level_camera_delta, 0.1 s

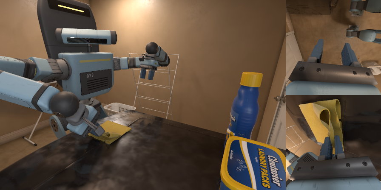R -170 300 515, 32 79 53, -41 61 -68, 11. L 26 169 929, -17 97 -19, -76 0 65, 49. Camera 1369, 1 29 96, 100 -2 0

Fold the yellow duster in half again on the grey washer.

R497492496500500500511 L500500500500500500500
